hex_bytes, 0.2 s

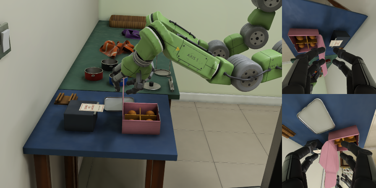R 3 500 1275, -30 81 -50, 91 10 -39, 63, tips 18 -39 147, 18 40 146, -18 39 146, -18 -39 147. L -36 429 997, -35 80 49, -94 -29 -21, 20, tips 18 18 147, 18 -18 147, -18 -18 147, -18 18 147. Base. Camera 652, 2 42 91, 100 -5 0

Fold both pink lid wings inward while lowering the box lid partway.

77C6DD7E87BB61D6A3811800800800800800800800800800800800800800803805800800800D7A800800800800800800800800800800800800800800800
